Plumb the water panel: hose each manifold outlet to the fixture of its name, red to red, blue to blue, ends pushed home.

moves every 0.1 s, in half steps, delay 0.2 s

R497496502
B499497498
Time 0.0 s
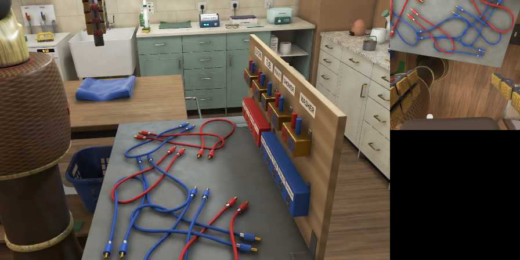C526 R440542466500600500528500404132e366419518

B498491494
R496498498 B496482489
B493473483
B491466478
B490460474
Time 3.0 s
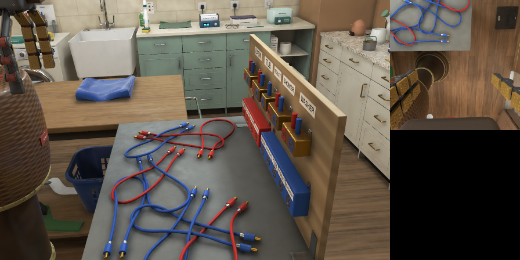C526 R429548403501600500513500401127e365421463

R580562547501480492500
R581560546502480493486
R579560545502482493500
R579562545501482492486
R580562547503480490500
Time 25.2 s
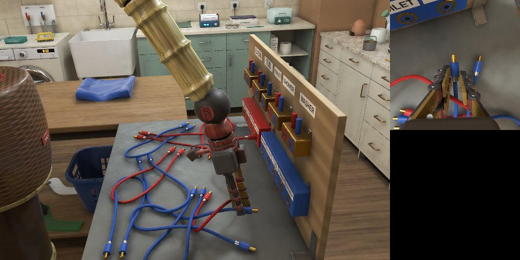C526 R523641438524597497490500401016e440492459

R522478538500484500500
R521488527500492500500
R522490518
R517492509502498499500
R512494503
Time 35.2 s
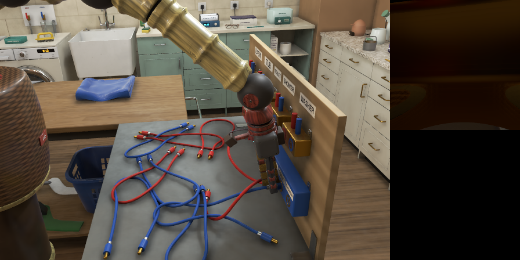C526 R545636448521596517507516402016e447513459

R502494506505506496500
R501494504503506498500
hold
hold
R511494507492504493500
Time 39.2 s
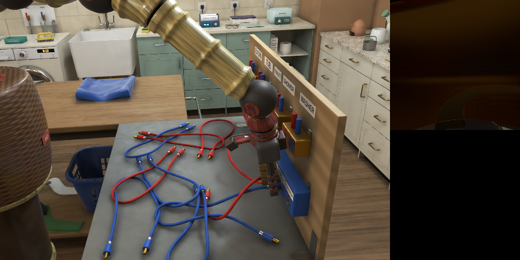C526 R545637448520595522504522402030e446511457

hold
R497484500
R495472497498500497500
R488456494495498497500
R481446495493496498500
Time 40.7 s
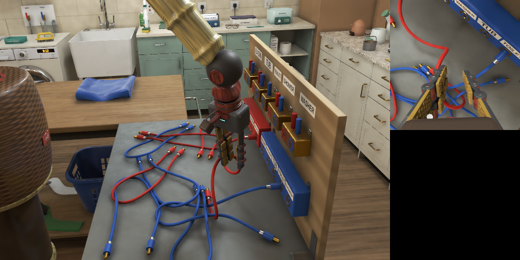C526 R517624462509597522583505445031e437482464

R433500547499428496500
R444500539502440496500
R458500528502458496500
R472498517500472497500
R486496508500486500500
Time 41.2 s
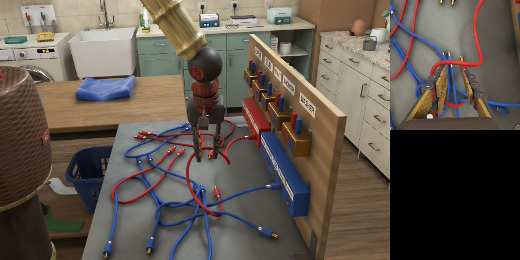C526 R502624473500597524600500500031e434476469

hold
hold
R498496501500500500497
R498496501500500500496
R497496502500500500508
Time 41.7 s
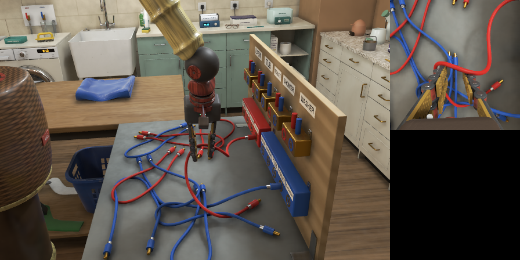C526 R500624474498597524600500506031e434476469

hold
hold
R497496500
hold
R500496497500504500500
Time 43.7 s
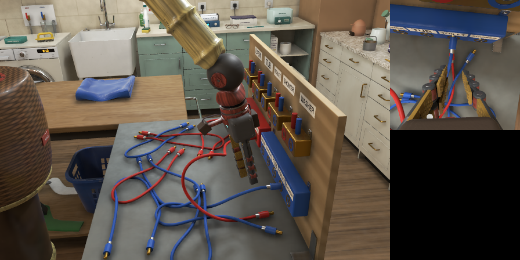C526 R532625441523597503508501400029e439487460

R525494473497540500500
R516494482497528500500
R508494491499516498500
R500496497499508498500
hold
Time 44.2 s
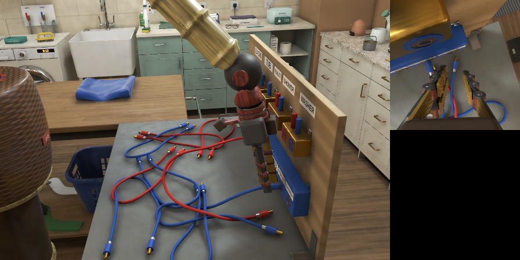C526 R540624434523597494475500403029e442492460

R497496502
hold
hold
hold
hold
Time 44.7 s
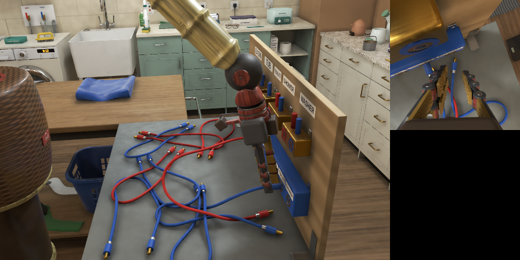C526 R539624434523597494474500403029e442492460

hold
hold
R488496507500506500500
R477498513500512500500
R465502520500520500500
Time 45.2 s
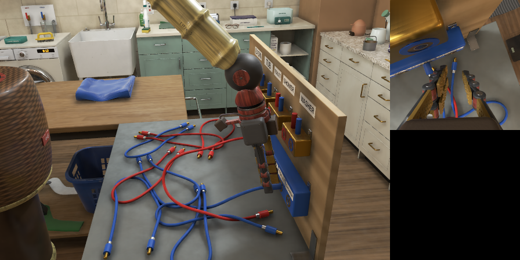C526 R539625434523597493472500404029e442492460

R462506520499526498500
R471520515500520500500
R489532506500512500500
R503544500
R508548497
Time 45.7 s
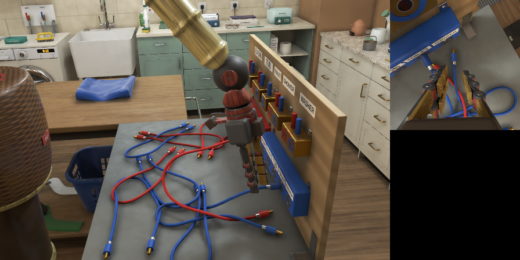C526 R532629437522597490457500410029e441490463

R509548495
R508546497
R508544497
R508542497
R509544498
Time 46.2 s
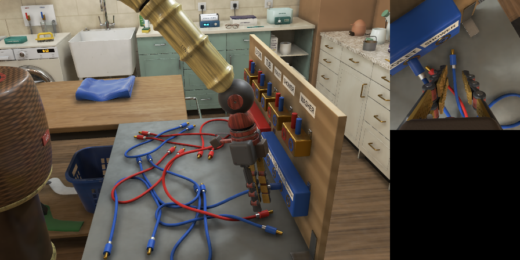C526 R535643436521597490456500410029e445503462

R510544500
R510540503
R508534504
R505526503
R503520500
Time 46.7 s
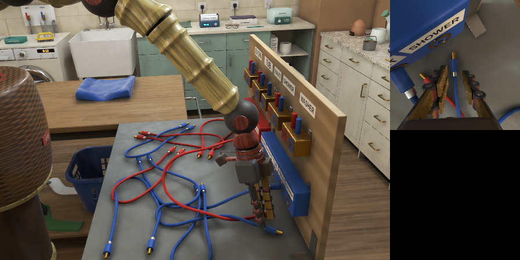C526 R538655436521597490456500410029e447516461

R502514499e507536499
R500508500e508532501
R498502501e504526499
Re504524502
hold
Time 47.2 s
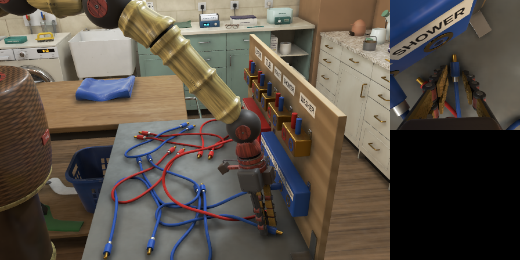C526 R540659435522597490456500410029e448521461

hold
R498498501
R500498500500500500471
hold
hold
hold
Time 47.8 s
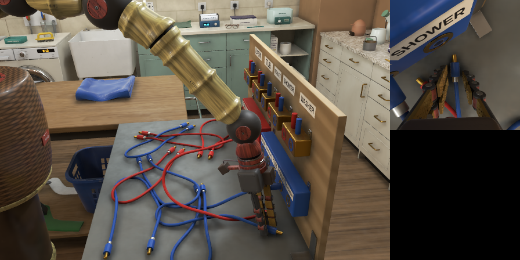C526 R540659435521597490456500410029e448521461

hold
hold
hold
R497496502
hold
hold
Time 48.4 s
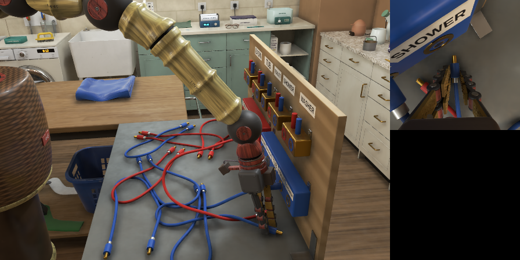C526 R540659435521597490456500410017e448521461

hold
hold
hold
hold
R497486502
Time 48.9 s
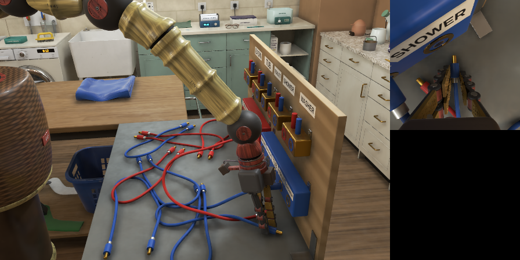C526 R540659435522597490456500410016e448521461

R494476502
R494460502
R491448505
R491430505
R489420506
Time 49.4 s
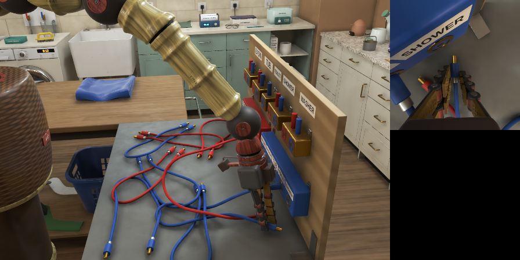C526 R539654435522597490456500410016e447514461

R491412507
R489414511
R486416524500496500500
R482424539500492500500
R481430560500488500500
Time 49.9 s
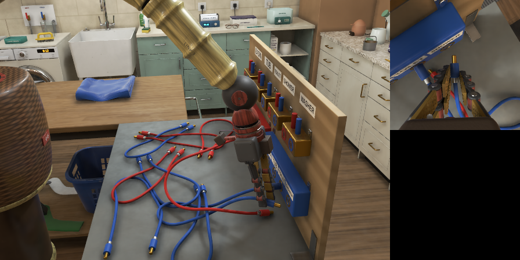C526 R537634437522597490457500410016e444494463

R481436576500484500500
R476442593499478498500
R473446602499476498500
R473448608499476498500
R472450611500476500500
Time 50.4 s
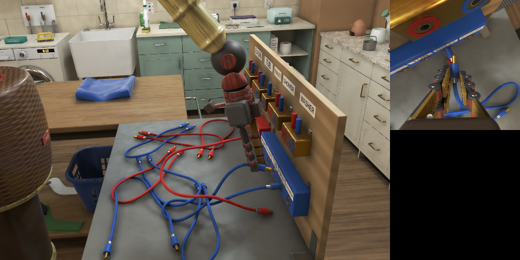C526 R532618456525596492471500404016e438476474

R474450609502476499500
R474450607502476499500
R475452604502476499500
R479452600500476497500
R489458587500480497500
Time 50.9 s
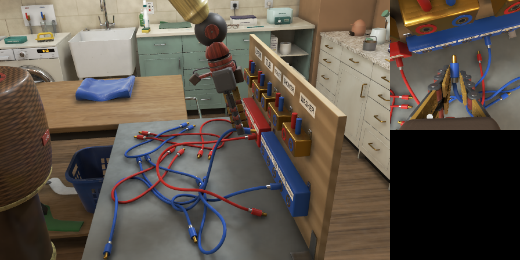C526 R526606484528596497492499400016e431463488

R499466570502484499500
R508476549503490500500
R513482530503494500500
R515490513
R510494503500498500500
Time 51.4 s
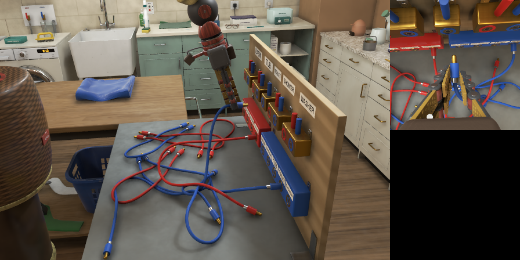C526 R525598503530595502506500400016e428459495

R503496498
hold
hold
hold
R499496498
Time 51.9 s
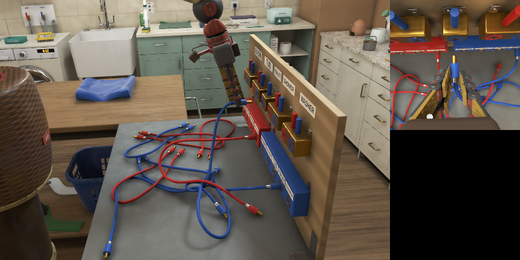C526 R527597504530595502508500400016e428459496

hold
R499496496
R499496493
hold
hold
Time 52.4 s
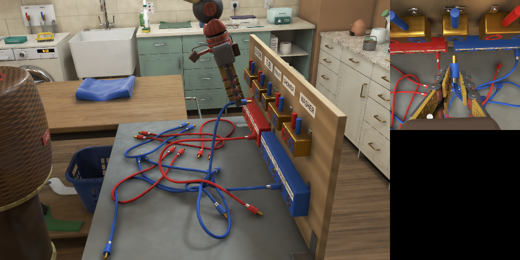C526 R528597504530595502508500400016e428460495

hold
R509494498
R520490500502502499500
R526490500
R524492499502502499500
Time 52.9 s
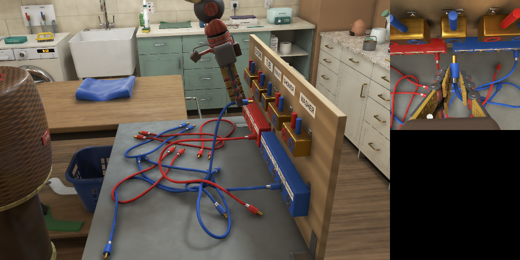C526 R530597504530595502507500400016e429461495

R519496498
R512500499
R507504499
R507504499
R509500498
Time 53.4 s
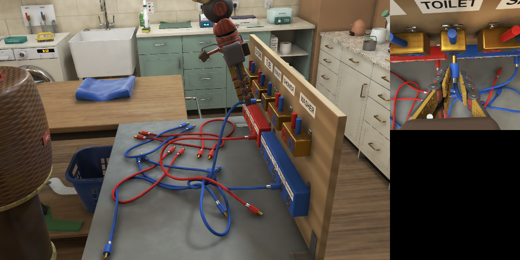C526 R535597504531595502506501400016e432464495

R506496498
R507494499
R509494498
R507494499
hold
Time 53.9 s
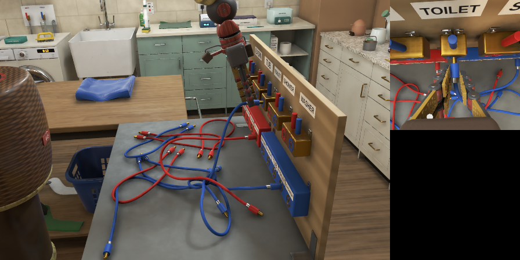C526 R537598504530595502506500400016e433466495

hold
R512494499508500497500
R519494498513500495500
R526494497519500495500
R526494497522500496500
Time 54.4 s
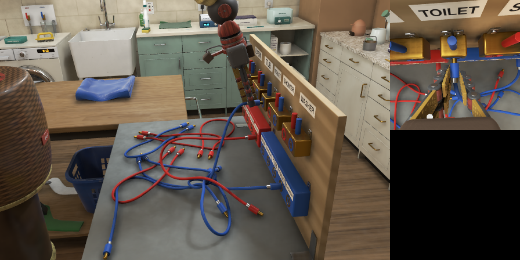C526 R538598504531595507506505400016e434467494

R529492498522500496500
R529492498515502496500
R528492501493502495500
R527492505473502491500
R525492506461502490500
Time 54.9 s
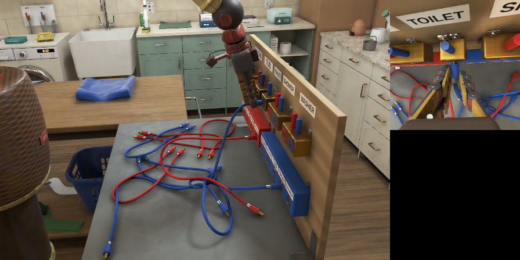C526 R539599504529594518507517402016e436471490

R523494507461502490500
R522492506464500490500
R521492504470498488500
R521492501493496491500
R520492497516498495500
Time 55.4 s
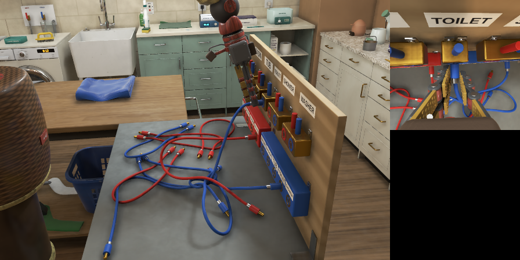C526 R540599505531594484505481402016e435471503

R521492494530498497500
R518494494535500496500
R518494494538502496500
R519492495536504494500
R518492496525504496500
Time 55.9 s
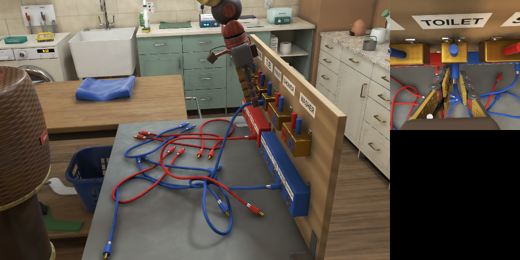C526 R540599504530595509508507401016e436470493

hold
R517492502487504493500
R517492505470504491500
R518492506464502490500
R517492505467500490500
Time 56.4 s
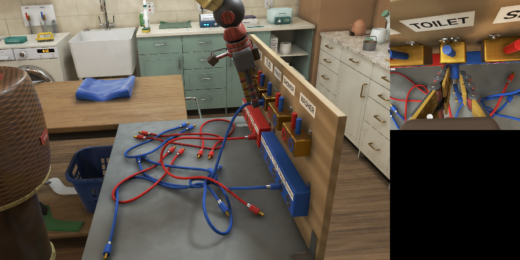C526 R540598504530595508506507400016e436470493

R514492502478498492500
R510490500488498494500
R503492498498498497500
R495492497500500500500
R493492498
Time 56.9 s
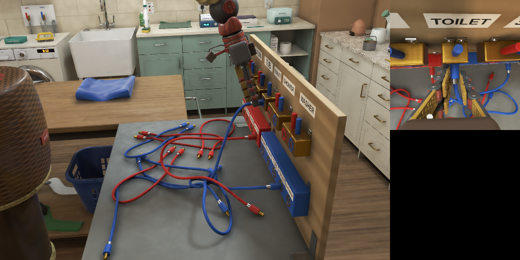C526 R540599505532594490506488401016e435469500

hold
R493492498
hold
R493492498500500500515
hold
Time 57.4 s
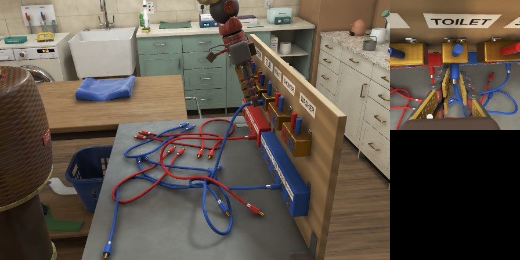C526 R540599505532594491506488401016e434468500

hold
hold
hold
hold
hold
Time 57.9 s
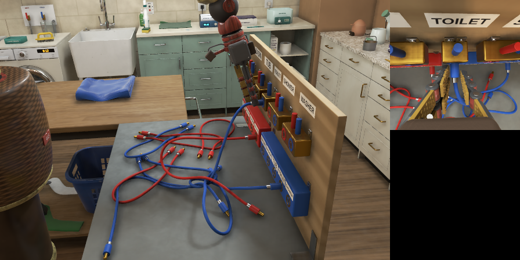C526 R539597505532594491506488401029e434467500

hold
hold
hold
hold
hold
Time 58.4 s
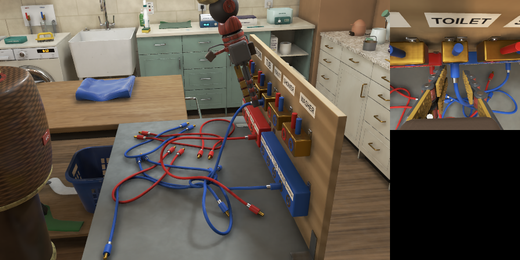C526 R540598505532594491506488401031e434468500

hold
R498498497
hold
R495496497
hold
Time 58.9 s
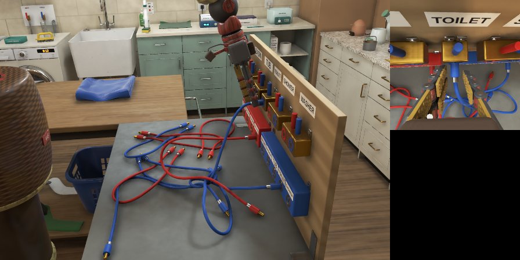C526 R540598505532594491506488401031e434468500

hold
hold
R496490498
R493480501
R489468499
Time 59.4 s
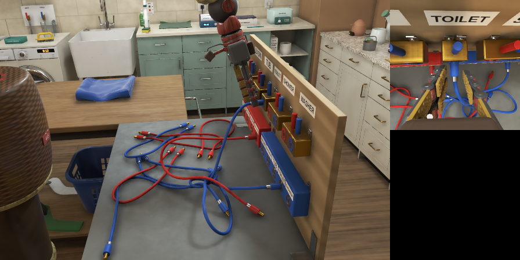C526 R539598505532594491506488401031e434467500

R482462494503502500500
R481460479505506503500
R480464465505512506500
R484476447506518508500
R487488431506522508500
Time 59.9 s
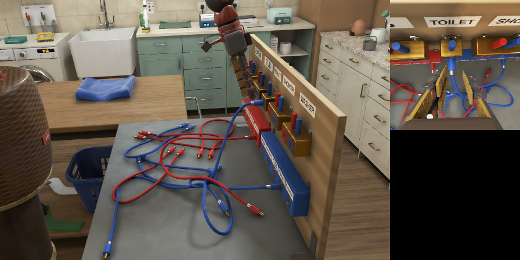C526 R535589502529595492502491400031e430461497

R491506413506528511500
R494520401507534512500
R499532394507536512500
R501534395507536512500
R501534400507536509500
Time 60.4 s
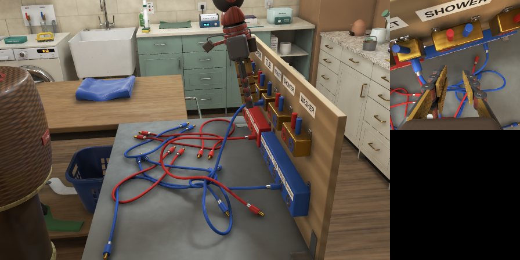C526 R534592480518598492477496403031e433465486

R501532408506532508503
R500526426507526505500
R500520442505520503500
R499512460502516503500
R499508473501510502500
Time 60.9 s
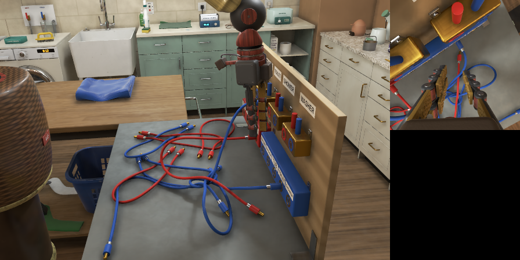C526 R535601458509599495452500412031e439476474

R500502490500504500500
hold
hold
R497494502500500500500
R496496501
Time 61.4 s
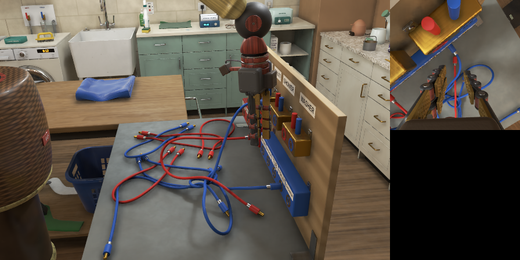C526 R536603454508600495448500415034e440479471

hold
hold
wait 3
R498494504
R497494505
hold
